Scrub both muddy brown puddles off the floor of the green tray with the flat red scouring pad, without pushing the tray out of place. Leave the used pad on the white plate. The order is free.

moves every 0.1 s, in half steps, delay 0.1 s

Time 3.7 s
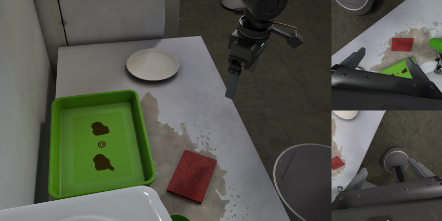C545 R585602499500600500557500582110e648525524 L546628402500600500443500418110e582542354

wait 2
L500500496
L499500492
L497500486502498502500
L496502480e512508481
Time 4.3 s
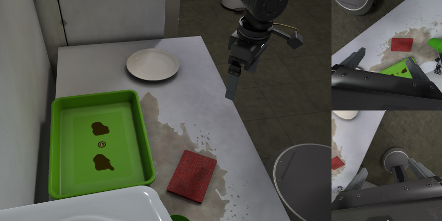C545 R585602499500600500557500582110e648525524 L546628401500600500443500418110e583543354

L495504474504496502500e516510476
L495506468504496502500e517514472
L495508466504498502500e519518468
L496512462506498501500e521522466
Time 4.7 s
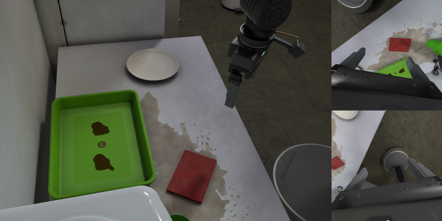C545 R585602499500600500557500582110e648525524 L544629395499600503445502416110e586545349

L498516460506498501500e522528464
L498518458506498503500e522534462
L500524460508498501500e522538462
L500530462508500501500e520542462
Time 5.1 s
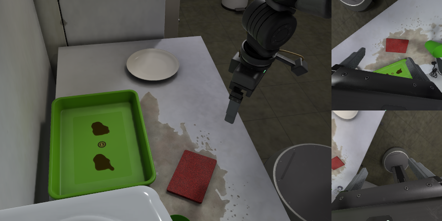C545 R585602499500600500557500582110e648526524 L544632387497600508446505416110e590551341

L502538466508502499500e516548464
L503542472508504499500e513554467
L504546477510506499500e511558469
L504550483510508499500e505562473
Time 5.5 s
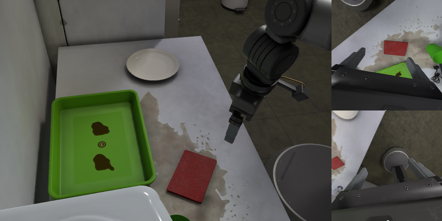C545 R585602499500600500557500582110e648525524 L544640380498599515445512418110e594561334

L503554490510510497500e500564478
L502556500508514497500e492566485
L501558508508516499500e489566491
L502556516508518499500e484564498
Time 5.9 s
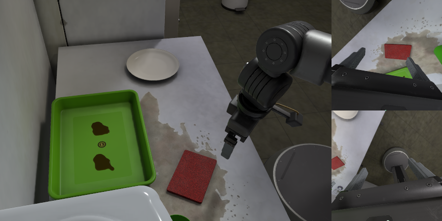C545 R585602499500600500557500582110e648525524 L545650378501598522439517422110e594574329

L500554520506522499500e478560502
L497550526504524500500e473554507
L493546531502526500500e465544516
L491542533502528502500e466540518
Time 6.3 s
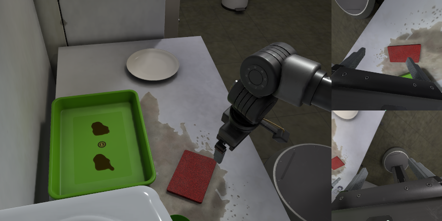C545 R585602499500600500557500582110e648525524 L544663383505596526427522435110e590586329

L489536533500528504500e464534522
L489528531498530504500e462526526
L485522530496530504500
R502500502 L483518528496530504500
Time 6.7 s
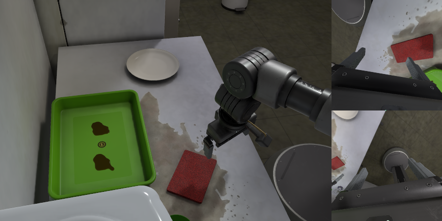C545 R585602499500600500557500582110e648526524 L542670390509597524414520452110e582594334

L480512524495528507500e465510528
L478506518493528507500e467506528
Re498500502 L477500514491526509500e469486529
L477498508489524509500e473482527
